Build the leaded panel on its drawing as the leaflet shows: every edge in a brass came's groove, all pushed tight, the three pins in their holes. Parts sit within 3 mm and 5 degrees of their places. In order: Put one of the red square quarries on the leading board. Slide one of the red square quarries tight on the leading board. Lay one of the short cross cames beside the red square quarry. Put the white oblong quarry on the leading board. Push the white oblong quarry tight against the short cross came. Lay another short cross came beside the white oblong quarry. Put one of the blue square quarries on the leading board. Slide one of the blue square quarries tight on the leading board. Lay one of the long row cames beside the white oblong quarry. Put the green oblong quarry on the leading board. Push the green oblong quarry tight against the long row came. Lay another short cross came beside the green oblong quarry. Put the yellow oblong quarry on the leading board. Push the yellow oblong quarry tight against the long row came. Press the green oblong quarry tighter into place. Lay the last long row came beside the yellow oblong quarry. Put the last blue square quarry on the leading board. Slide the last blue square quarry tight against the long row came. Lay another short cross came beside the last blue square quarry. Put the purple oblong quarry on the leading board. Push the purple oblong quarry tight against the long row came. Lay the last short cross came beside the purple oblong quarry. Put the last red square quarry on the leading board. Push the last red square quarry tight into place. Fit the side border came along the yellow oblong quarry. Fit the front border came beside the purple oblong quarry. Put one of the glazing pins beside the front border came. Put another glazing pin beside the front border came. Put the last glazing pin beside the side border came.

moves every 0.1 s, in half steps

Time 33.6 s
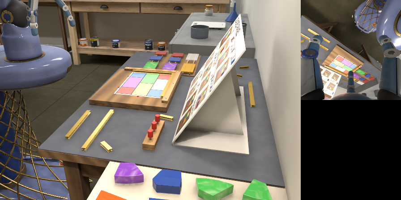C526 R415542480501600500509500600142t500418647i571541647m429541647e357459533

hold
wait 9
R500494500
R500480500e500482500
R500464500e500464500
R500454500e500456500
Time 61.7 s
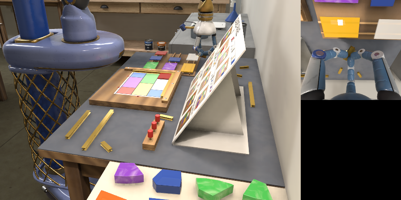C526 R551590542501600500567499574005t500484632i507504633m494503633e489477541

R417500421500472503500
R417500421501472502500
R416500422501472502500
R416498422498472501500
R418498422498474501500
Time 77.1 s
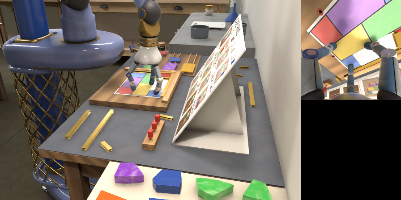C526 R495597480495600500599505516077t500453647i541522647m460523646e464467513

hold
hold
R498502501i500503499m498503501
R494502508
R486502517
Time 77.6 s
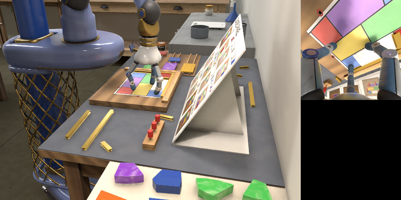C526 R494597481496600499599504516081t500453647i541525646m456525647e464467513

R483502523i500500501
R484502521i500499501m503499500
R493502519
R500502518i500499500m504497500
R502502521i500499500m505497500
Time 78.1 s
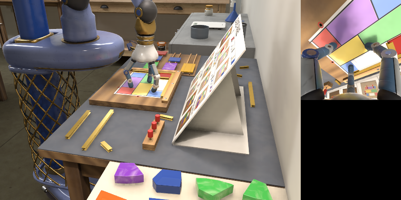C526 R492597487496600499599504516080t500453647i541524647m457525647e463465516

R504502520
R506502519m505498500
R506502519
hold
hold
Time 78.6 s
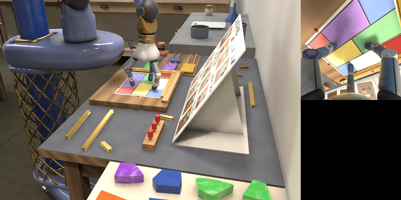C526 R493597490496600499599504516077t500453647i541523647m460523647e464465518

R500502503
R498502501
R498502494
R497502487m503501500
R497502490500500500500m501500500
hold
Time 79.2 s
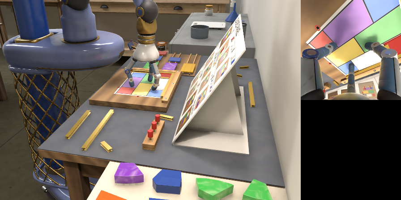C526 R493597489496600499599504516076t500453647i541524647m463524646e464465517

Rm498500501
Rm497500501
R499498498t500503500i498498500m502497497
R497482497t500508494i493496494m507494490
R503466500t500511490i490494489m510493486
R521464522500494500500t500512488i489494487m509494490
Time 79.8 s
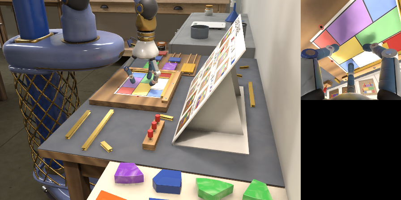C526 R493593488496600499599504516059t500461641i534519641m470517638e462463518

R542474543500488500500t500512491i490494491m509495495
R562488563499482498500i490494496m505497499
R572496578499478496500i497498499m504498499
R580500582499478496500t500503500i496498500m503498500
R583500576500478497500t500500502i499500500m501499500
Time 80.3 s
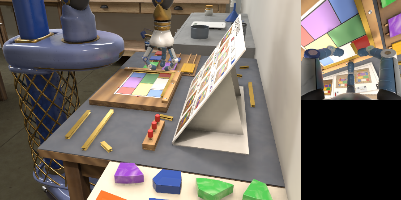C526 R510590506498600497595503532036t500473632i523513633m478513633e467462528

R590500566500476497500t500495502i496498499m503498499
R598500556499476496500t500503500i498499500m501500500
R604500543499476496500t500504498i498499499m503499499
R608500532500476494500i499499499m502499499
R611500516500476494500t500502499i500500501m499500500e549548505
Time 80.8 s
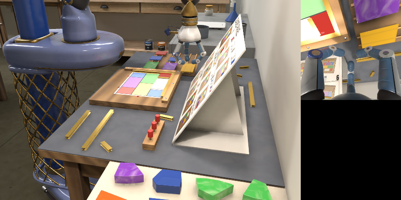C526 R537590520501600497585501553030t500475632i520512632m481511632e480470533

R613500506500478494500t500501500i500500501
R615502502500478494500
R613502501500478494500
R613500501500476494500
R613502501500478494500
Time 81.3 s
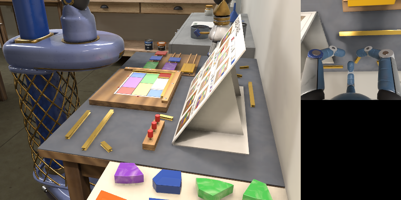C526 R569590521504600498571498570031t500476633i520512633m480511632e495490532

R601508498500480494500
R587516497499482496500
R558526498499490496500
R524538498499496496500
R506528498
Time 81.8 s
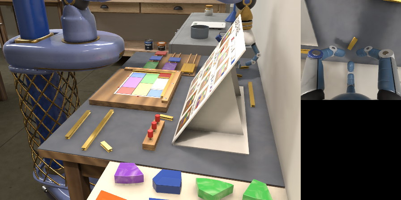C526 R588595521507600499562497579031t500476633i520512633m479512632e505517534

R500512497
hold
hold
hold
hold
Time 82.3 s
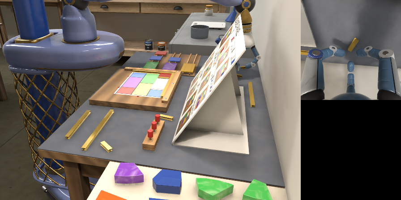C526 R588597521507600499561496579031t500476633i520512633m479512632e505517534

R493518511501500502500
R487536519501502504500
R490538513
R495530507
R498516501
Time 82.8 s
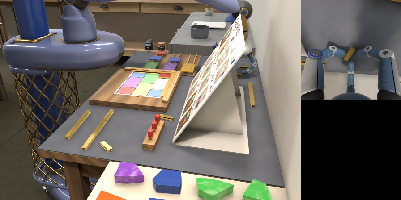C526 R586605524505600499562497578031t500476633i520512633m479512632e505519535

hold
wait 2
Rt500505500i495497500m504498500
hold
Rt500505500m504498500
Rt500504500i495497499m504498500
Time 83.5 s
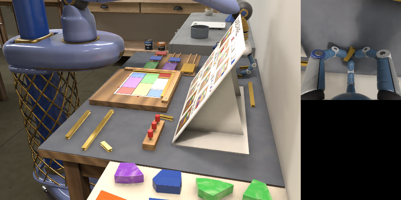C526 R586605524506600499562497578021t500481632i516509633m483510632e505520535

Rt500503500i495497499m504498500
Rt500503500i495497500m504498500
Rt500499500i496498500m504498500
Ri496497500m504497500
Ri496497500m504497500
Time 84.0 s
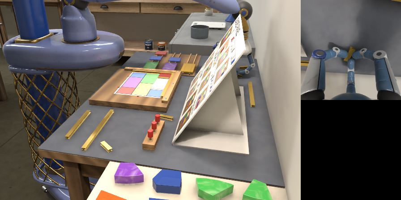C526 R586605524506600499562497578012t500482633i510506633m488507633e505520535

Ri496497500m504497500
Ri495497500m504497500
Rm504497500
Ri497497499m505497500
Rt500503499i498498498m502499499
Ri497497496m502499497
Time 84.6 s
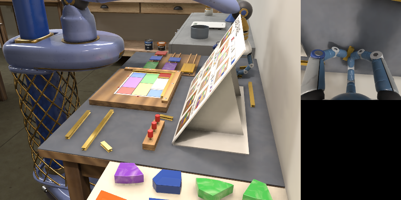C526 R586605524506600499562497578006t500482633i506504633m493504632e505520535

hold
Ri497497497
Rm502499499
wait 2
R500492500
R500480500
R500458500t500502499
R494438500500498500500
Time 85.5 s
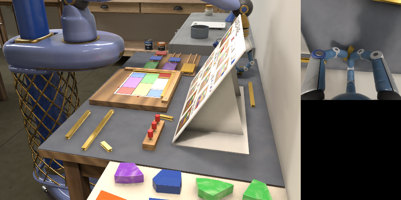C526 R586600524506600499562497578005t500483633i506503632m493504632e505516535

R463440497501496502500
R429450497501492502500
R400470496500488503500
R383488495500488503500t500502499
R377498494501488504500
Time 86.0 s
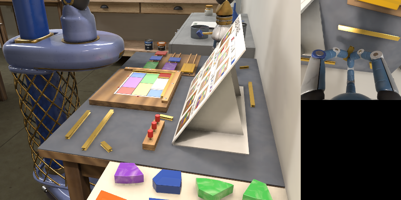C526 R566590523505600499556498583005t500483633i506503632m493504632e492486531

R377498494501486504500
R379498493501486504500
R381500486501486504500t500502499
R385500469501486504500
R389500453501486504500i497498499
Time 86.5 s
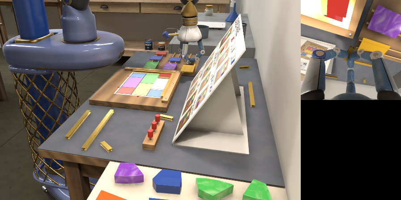C526 R533589519504600500545498589004t500484633i506503632m493504632e475468527

R401500432501484504500
R415500415500484506500m503499499
R431500404500486506500i496498498
R442500397500488503500
R449500394500488503500
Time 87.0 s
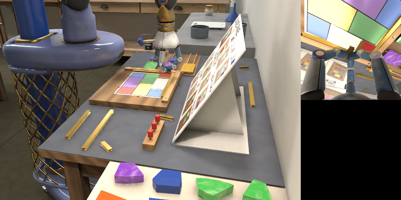C526 R510589496501600500532499595004t500483633i505503633m493503633e461464515

R453502401500488503500t500503499
R467514433500492503500
R484524469498496501500
R497518490
hold
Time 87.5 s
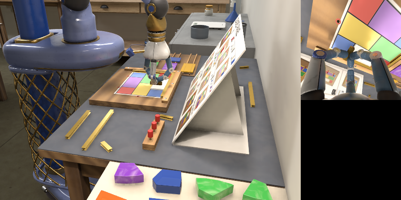C526 R503593480500600500526500597004t500484633i505503633m493504633e458468506

hold
hold
R500516497500502500500
R502532493500504500500
R500532494500504500500
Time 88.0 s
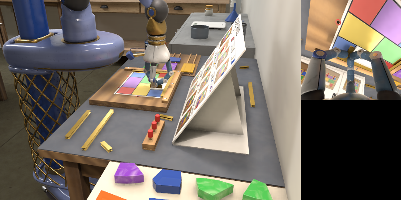C526 R503597479500600500527500596004t500484633i505503633m493504633e460470505

R500524500
R500512500
Rm504498498
hold
hold
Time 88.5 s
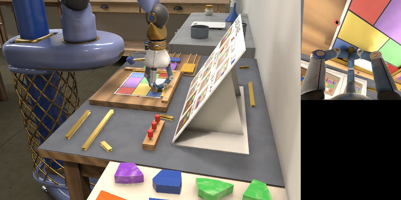C526 R503600479500600500528500596004t500484633i505503633m493504633e461472504

Rt500501499i498498498m502499498
Rt500499499i504502499m497502499
Rt500496500i511506500m491505500
Rt500495501i513507500m489506501
Rt500495501i511506500m492505501
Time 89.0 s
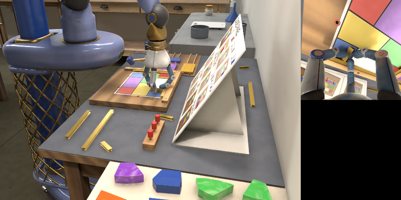C526 R503600479500600500528500596020t500480632i515509633m485508632e461472504

Rt500496501i505503500
Rt500498500m497502500
Rt500500499
Rt500501500m497502501
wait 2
Rm497502502
R500500500509500498500
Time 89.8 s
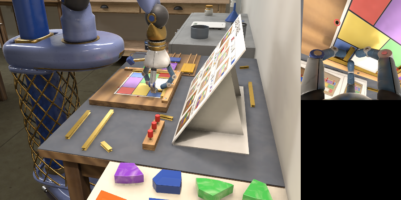C526 R503600479500600500528500596025t500479633i518510632m482510632e461472504

R499498498523498493500
R499498496533496490500
R500498497536496490500
R503496503528498492500
R505494512m500500499
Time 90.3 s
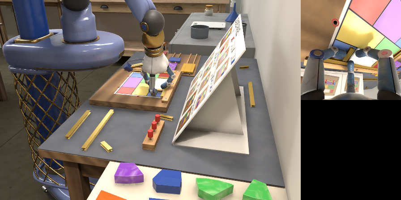C526 R503600480506597525525474593027t500479633i518510632m480510634e451479491

R507496518503500497500
R508496519m501503498
R503498513m501501499
R501500510
R501500507m501499500
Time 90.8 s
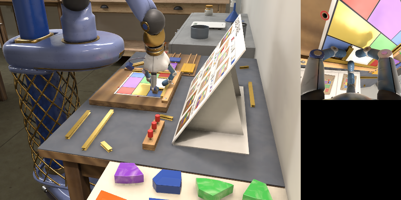C526 R504599484507596526525473593027t500479633i518510632m481511632e451478491

hold
R499500498
R497500490
R497500487t500502499
Rt500501499
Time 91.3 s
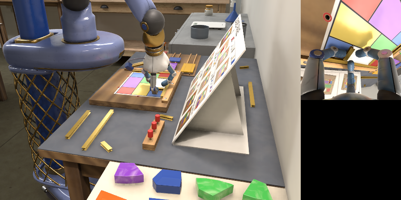C526 R504599482507596527525472593026t500479633i518510632m482510632e451479491

hold
hold
R496500493t500494500i505503500m495503500
R496494485496500501500t500488501i510506501m490506501
R498472491484500503500t500486505i514508507m486508507
